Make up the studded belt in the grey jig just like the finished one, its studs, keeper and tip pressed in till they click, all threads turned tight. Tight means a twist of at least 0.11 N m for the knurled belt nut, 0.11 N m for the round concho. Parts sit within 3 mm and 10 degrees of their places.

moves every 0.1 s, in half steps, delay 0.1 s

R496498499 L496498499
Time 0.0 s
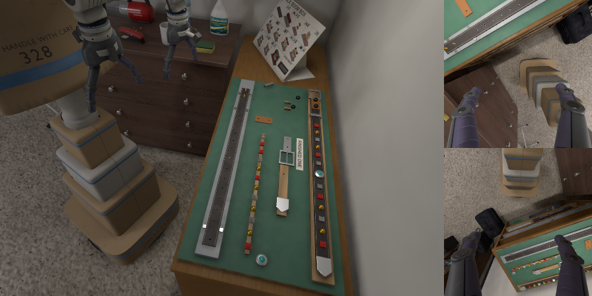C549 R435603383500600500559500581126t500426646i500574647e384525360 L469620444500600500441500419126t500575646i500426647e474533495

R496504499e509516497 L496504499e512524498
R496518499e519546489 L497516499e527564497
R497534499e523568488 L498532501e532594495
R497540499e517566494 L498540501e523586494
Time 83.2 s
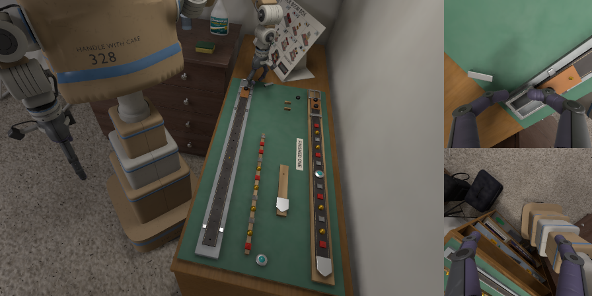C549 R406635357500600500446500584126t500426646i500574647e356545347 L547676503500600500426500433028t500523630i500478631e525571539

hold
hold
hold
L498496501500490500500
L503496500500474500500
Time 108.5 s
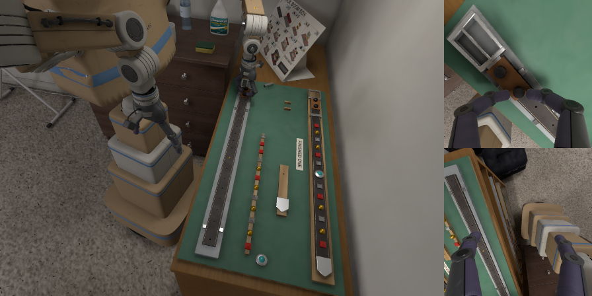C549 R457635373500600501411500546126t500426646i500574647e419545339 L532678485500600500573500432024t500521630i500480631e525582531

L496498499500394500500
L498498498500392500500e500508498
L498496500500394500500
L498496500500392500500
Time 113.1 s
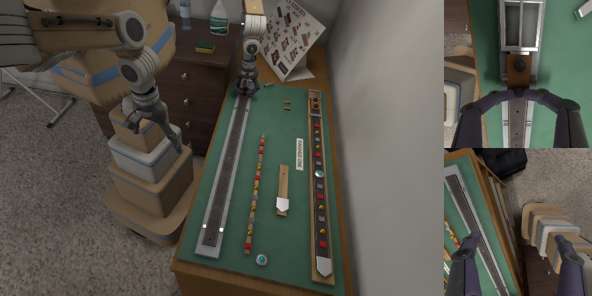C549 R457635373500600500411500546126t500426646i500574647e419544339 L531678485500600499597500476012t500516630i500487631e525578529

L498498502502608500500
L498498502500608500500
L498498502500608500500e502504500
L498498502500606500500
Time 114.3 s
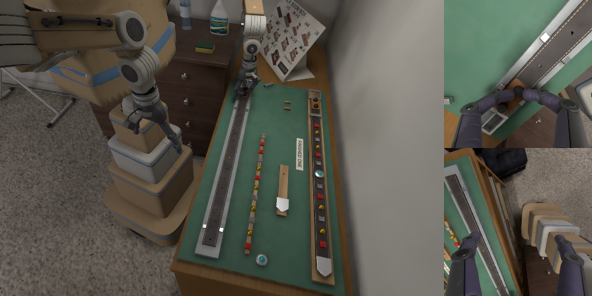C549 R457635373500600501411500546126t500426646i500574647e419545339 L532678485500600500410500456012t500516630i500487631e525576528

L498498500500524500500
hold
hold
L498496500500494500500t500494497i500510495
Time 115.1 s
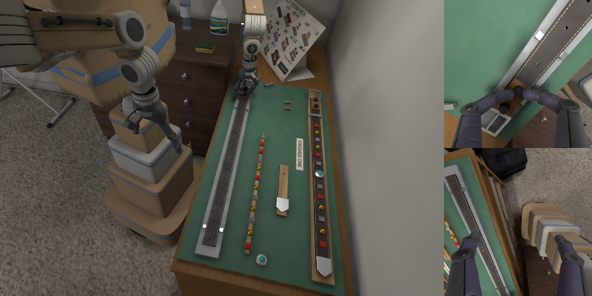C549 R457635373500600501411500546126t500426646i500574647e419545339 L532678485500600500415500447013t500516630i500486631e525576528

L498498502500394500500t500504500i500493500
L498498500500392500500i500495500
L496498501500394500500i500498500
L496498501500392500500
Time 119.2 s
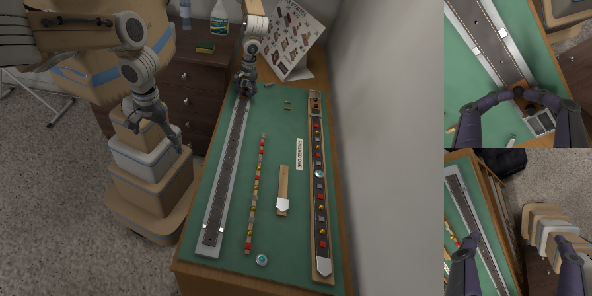C549 R457635373500600500411500546126t500426646i500574647e419545339 L532679484500600500430500571013t500516629i500486630e525585532

L496498501500610500500i500506497
L496498501500608500500e502486489
L496498501500610500500
L496498501500610500500
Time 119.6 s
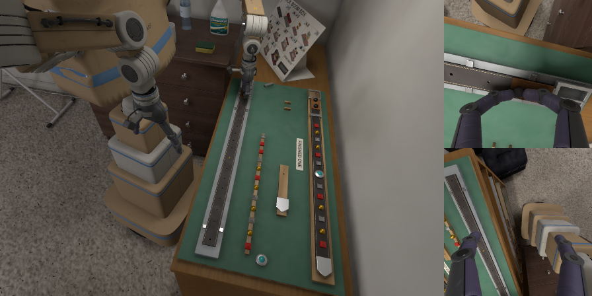C549 R457635373500600501411500546126t500426646i500574647e419545339 L532678484500600500504500600013t500516630i500486631e525582531

L496498501500610500500e502486487
L496498503500608498500
L498498502500608498500
L498498502500610500500
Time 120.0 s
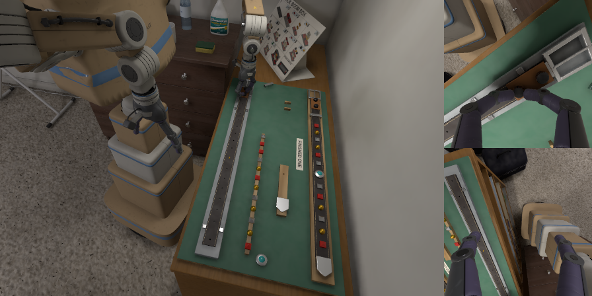C549 R457635373500600501411500546126t500426646i500574647e419544339 L531678484500600499576500565013t500516630i500487630e525579529

L498498502500608500500
L498498502500608498500
L498498502500608498500
L498498500500606500500e501502496
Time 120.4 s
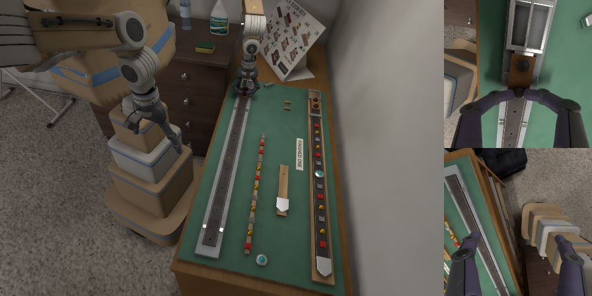C549 R457635373500600501411500546126t500426646i500574647e419545339 L531678485500600499599500487013t500516630i500487630e525577529

L498498500500608500500
L498498500500610500500
L498498500500608498500e500510500
L498498500500608498500
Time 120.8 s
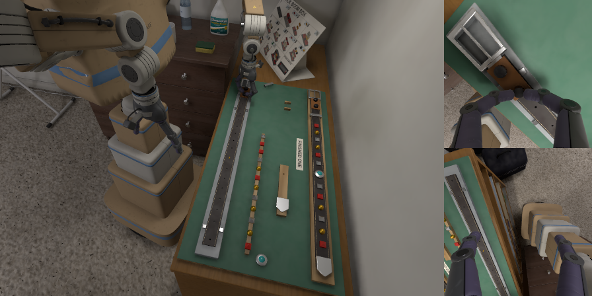C549 R457635373500600500411500546126t500426646i500574647e419544339 L531678485500600500559500419013t500516630i500487630e525576528

L498498500500610500500
Re502500498 L498498500500608500500e501504496
L498498500500606500500
L498498500500610500500e501502496
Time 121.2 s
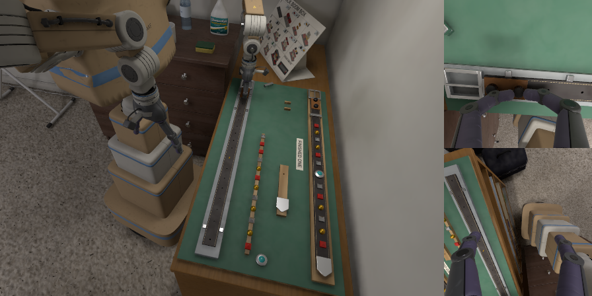C549 R457635373500600501411500546126t500426646i500574647e419545339 L532678485500600500482500402013t500516630i500486630e525577529

L498498500500608498500
L498498500500610498500
L498498500500602500500
L498498500500564500500
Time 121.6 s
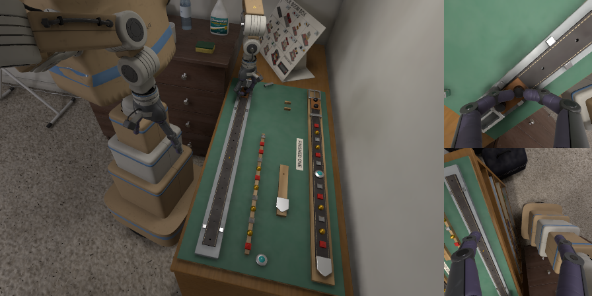C549 R457635373500600501411500546126t500426646i500574647e419545339 L532678485500600500415500447013t500516630i500487631e525576528

hold
hold
L498498500500500500500
hold
Lt500498499i500504498
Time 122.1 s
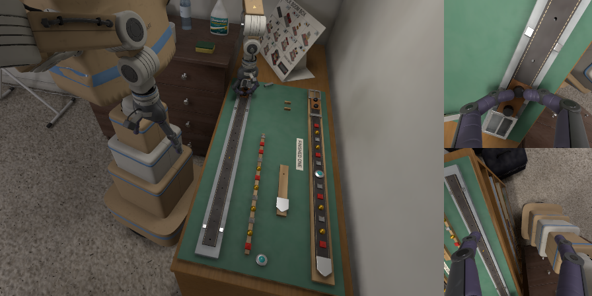C549 R457635373500600501411500546126t500426646i500574647e419545339 L532678485500600500404500473013t500516630i500486631e525575527

L498496500500494500500t500499500i500501500
L496496501500482500500t500501500i500499500
L496496503500448500500t500504500i500497500
L496496503500412500500t500505500i500495500
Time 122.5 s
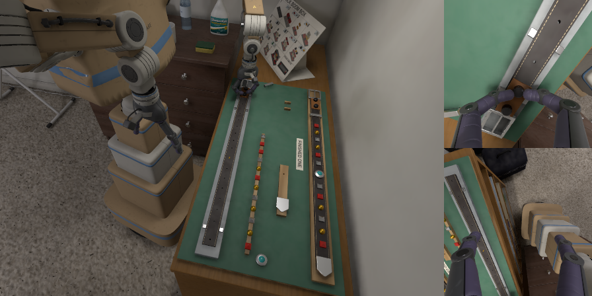C549 R457635373500600501411500546126t500426646i500574647e419545339 L532678485500600500408500462014t500517630i500486631e525575527

L498498502500396500500i500494500
L498498500500394500500
L498498500500394500500
L498496500500392500500
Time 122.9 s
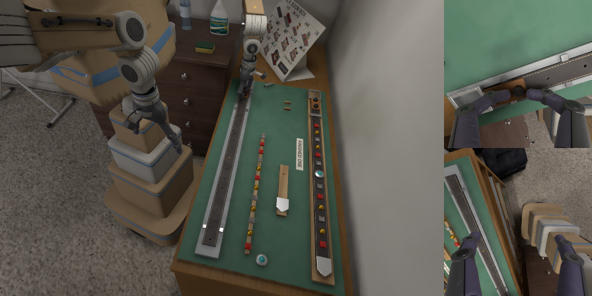C549 R457635373500600501411500546126t500426646i500574647e419545339 L532678485500600500461499408024t500521630i500480631e525578530

L496498501500394500500
L496498501500392500500
L496498501502394500500
L498496500502394500500
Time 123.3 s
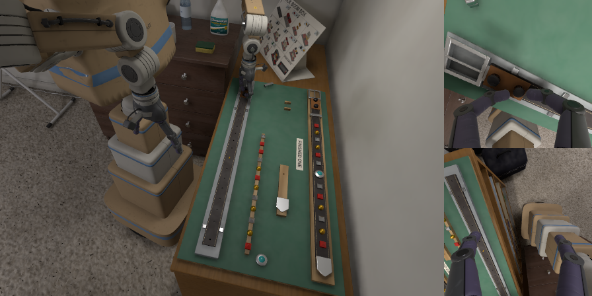C549 R457635373500600501411500546126t500426646i500574647e419545339 L532678485500600499540499408025t500521630i500480631e525582531

L498496498500392500500e500510498
L496498501500392500500
L498498500500394500500
L498498498500392500500
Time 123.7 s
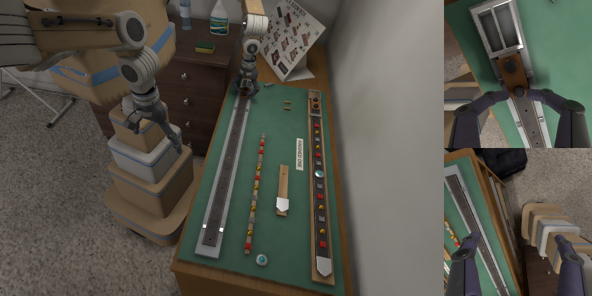C549 R457635373500600500411500546126t500426646i500574647e419544339 L531678485500600500594500466025t500521630i500480631e525585532

L498496498500394500500e501502496
L498498500500394500500e503494491
L498496500500394500500
L498496498500394500500e501502494
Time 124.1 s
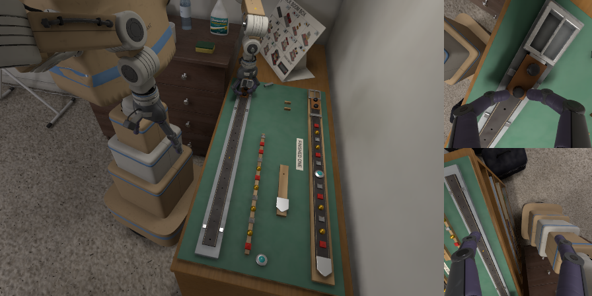C549 R457635373500600501411500546126t500426646i500574647e419545339 L531678485500600500593500535025t500521630i500480631e525586532

L498498500500392500500e501494496
L500496500500392500500
L498496500500394500500
L498498500500394500500e501496494
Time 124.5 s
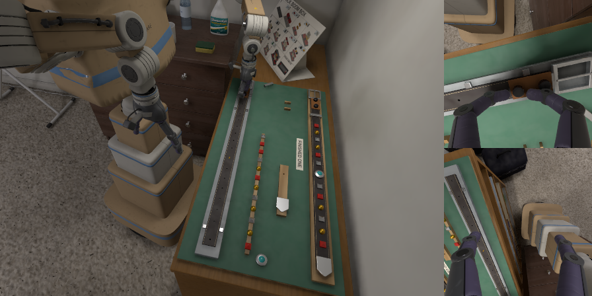C549 R457635373500600501411500546126t500426646i500574647e419545339 L532678484500600500529500596025t500521630i500480631e525586532

L500498500500392500500
L500496500500392500500
L498498502500394500500e500498500
L498498502500394500500e501492496
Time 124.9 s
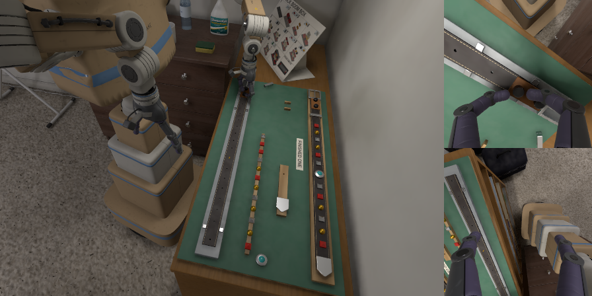C549 R457635373500600501411500546126t500426646i500574647e419545339 L532678484500600500451500587025t500521630i500480631e524587532

L498498500500392500500
L498500500500400500500
L498500502500436500500
hold
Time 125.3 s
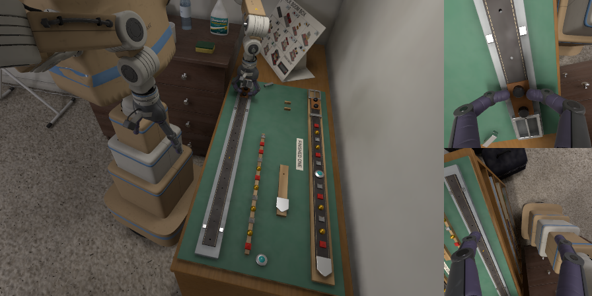C549 R457635373500600501411500546126t500426646i500574647e419545339 L532678485500600500407500537025t500521630i500480631e524587532

L498496500500498498500
hold
L498496500500500500500
hold
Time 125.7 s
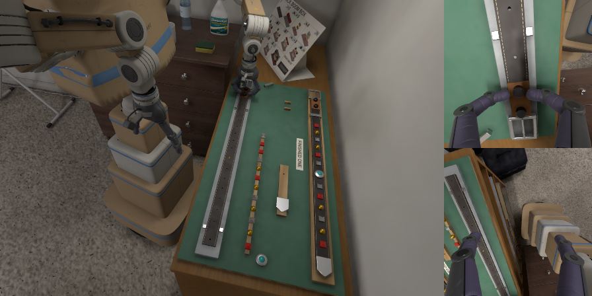C549 R457635373500600501411500546126t500426646i500574647e419545339 L532679485500600500404500527025t500521630i500480631e524588532

Lt500493500i500505500
hold
Li500505500
Lt500502500i500505500
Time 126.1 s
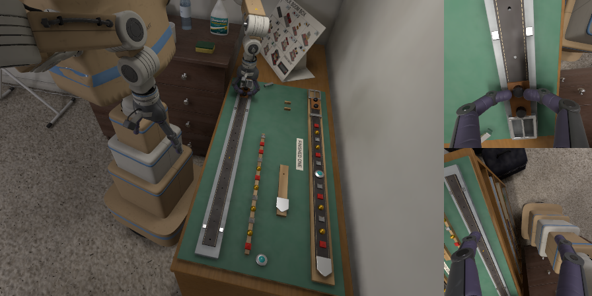C549 R457635373500600501411500546126t500426646i500574647e419545339 L532678485500600500404500527016t500516630i500483631e524587532

L498498500i500505500
Li500505500
Lt500498499i500503498
L496498501t500496499i500504497
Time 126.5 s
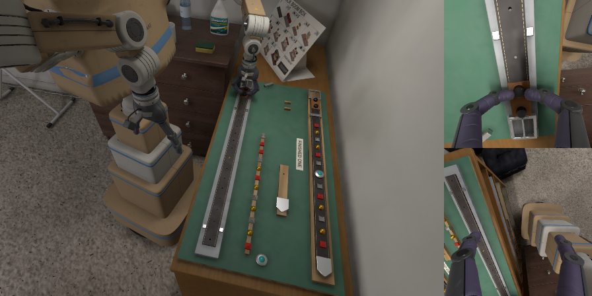C549 R457635373500600501411500546126t500426646i500574647e419545339 L532678485500600500404500527014t500518630i500487631e524587532

Li500504497
Lt500496499i500506498
L496498501500508500500t500497499
L496498501500546500500e503488491
L496500499500586500500i500506497
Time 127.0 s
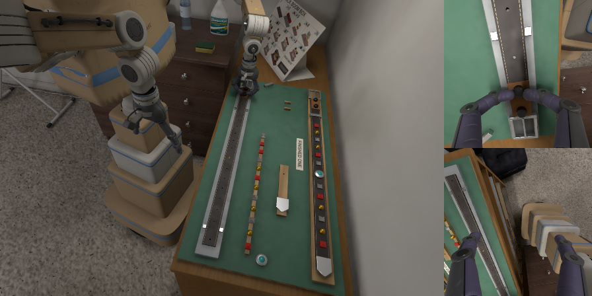C549 R457635373500600501411500546126t500426646i500574647e419545339 L532678485500600500406500533013t500516630i500486631e524587532

L496500499500604500500
L496498501500606500500
L496498501500608500500
L496500501500610500500e502486489
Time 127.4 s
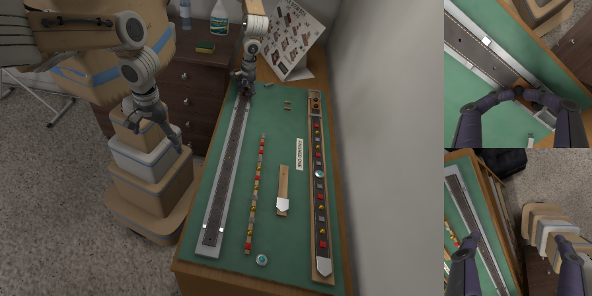C549 R457635373500600501411500546126t500426646i500574647e419545339 L532678484500600500456500590013t500516630i500486631e525585531

L496498501500608500500
L496498501500610498500
L496498503500608498500
L496498503500610500500e502486489
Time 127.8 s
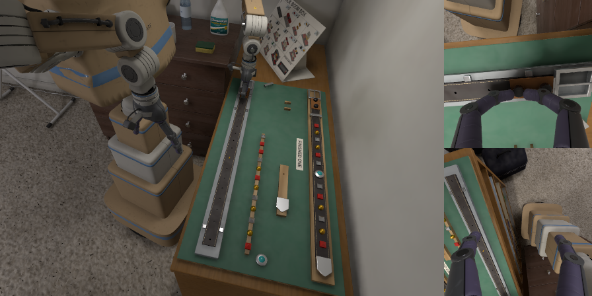C549 R457635373500600501411500546126t500426646i500574647e419545339 L532678484500600500525500597013t500516630i500487631e525582530

L496498503500610500500
L496498503500608500500
L496498503500606500500t500495498i500508497
L498498502500608498500e500484488
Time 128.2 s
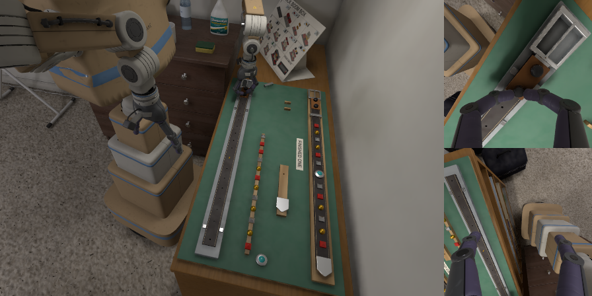C549 R457635373500600501411500546126t500426646i500574647e419545339 L531678484500600500593501537013t500516630i500487631e525579529

L498498502500608498500t500494497i500509496e501494494
L498500502502606500500i500510495
L498500502500606500500t500492496i500511494
L498500502500608500500e502506500
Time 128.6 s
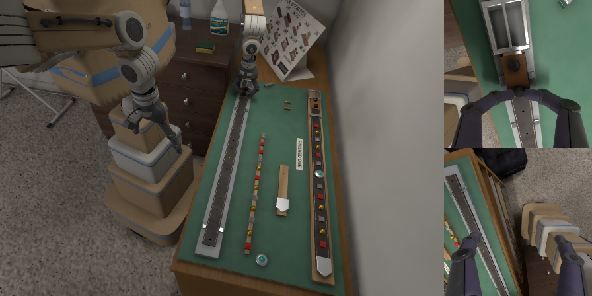C549 R457635373500600501411500546126t500426646i500574647e419545339 L531678485500600500591500458013t500516630i500487631e525577528

L500500502500608498500t500491495i500513493
L500500502500608498500e502502500
L500498500500606500500
L500498500500608500500
